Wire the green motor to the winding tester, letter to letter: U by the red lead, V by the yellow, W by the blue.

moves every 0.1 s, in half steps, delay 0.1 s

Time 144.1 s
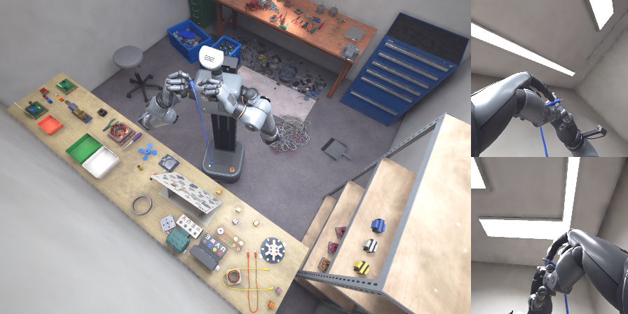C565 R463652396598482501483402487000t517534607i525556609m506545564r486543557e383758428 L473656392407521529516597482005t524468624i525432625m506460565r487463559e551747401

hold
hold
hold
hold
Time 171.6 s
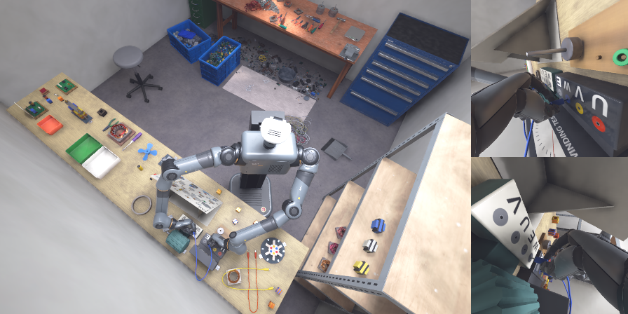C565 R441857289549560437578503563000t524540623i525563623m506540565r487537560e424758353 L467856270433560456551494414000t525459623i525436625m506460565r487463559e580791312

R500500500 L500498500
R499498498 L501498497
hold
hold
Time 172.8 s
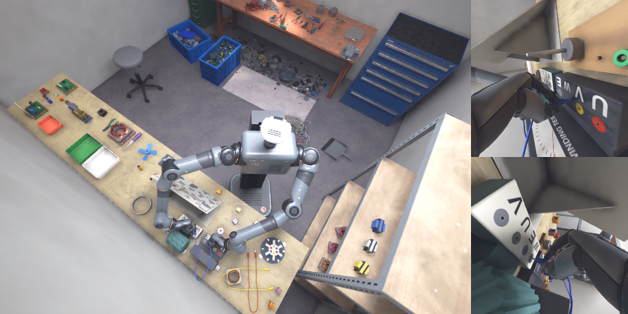C565 R441857290549560437578503563000t523540623i525563623m506540565r487537560e424758354 L468856270433560456550493414000t525459623i525436625m506460565r487463559e581791312

hold
hold
hold
hold
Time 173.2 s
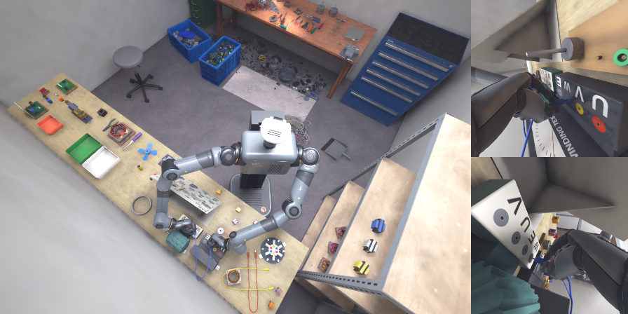C565 R441857290549561437578503563000t524540623i525563623m506540565r487537560e424758354 L467856270433560456550493414000t525459623i525436625m506460565r487463559e581791312

hold
R500500500
R500496500
R500494500497500499500
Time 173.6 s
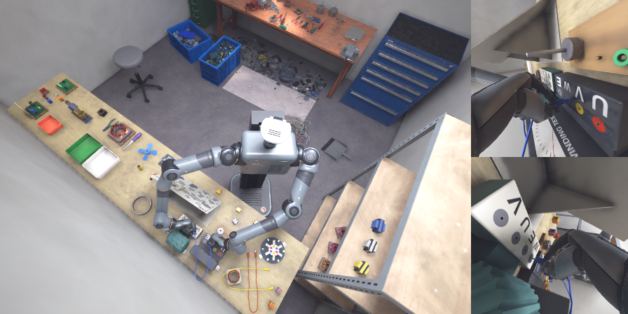C565 R441857290549561437578503563000t524540623i525563623m506540565r487537560e424758354 L467856270433560456550494414000t525459623i525436625m506460565r487463559e581791312

R500496500496500495500
R500498500495500494500
R502498499495500494500
R502502499496500495500
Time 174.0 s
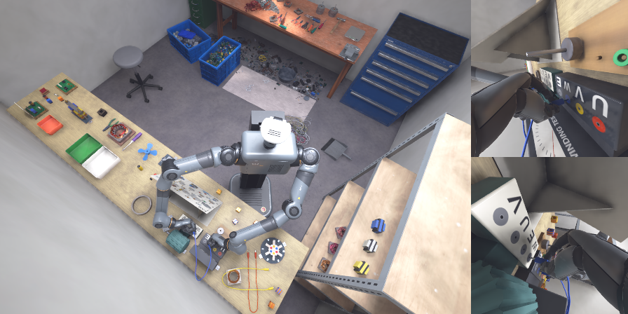C565 R441856289551556435578502563000t524540623i525563623m506540565r487537560e423759354 L467856270433560456550494414000t525459623i525436625m506460565r487463559e581791312

R500506500
R500508500
R500510500
R500510500
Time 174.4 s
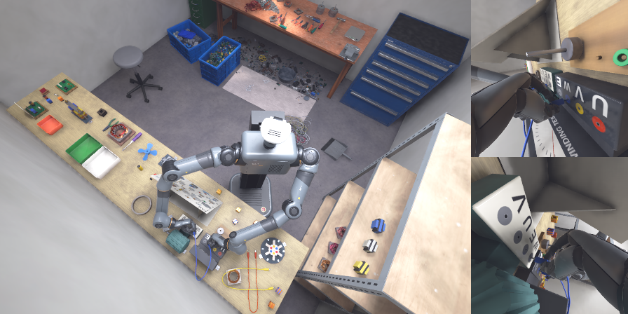C565 R441858289551555434578502563000t524540623i525563623m506540565r487537560e424760353 L467856270433560456550494414000t525459623i525436625m506460565r487463559e581791312

R500510500
R501510502
hold
hold
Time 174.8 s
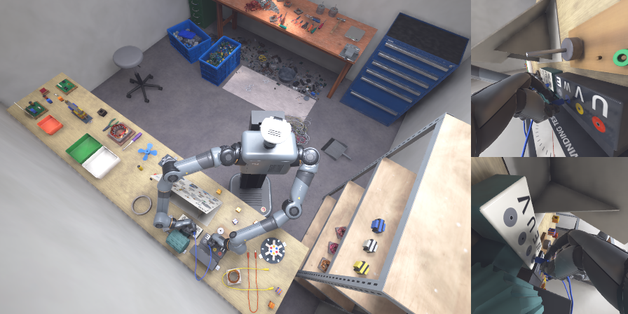C565 R441859290551555434578502563000t524540623i525563623m506540565r487537560e424761353 L467856270433560456550494414000t525459623i525436625m506460565r487463559e581791312

hold
L500498500
L500496500
L500496500501500502500
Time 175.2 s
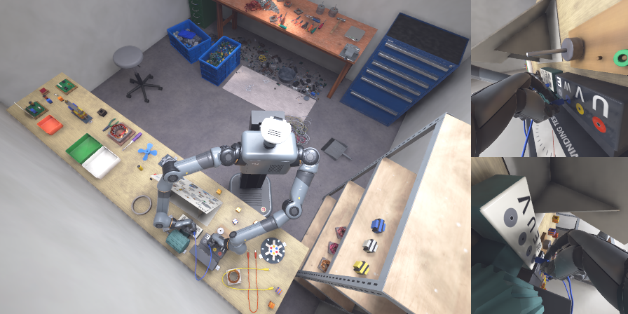C565 R441859290551555434578502563000t524540623i525563623m506540565r487537560e424761353 L467855270433560456550494414000t525459623i525436625m506460565r487463559e581791312

L500496500
L497498499502500504500
L497498499502500504500
L498504501
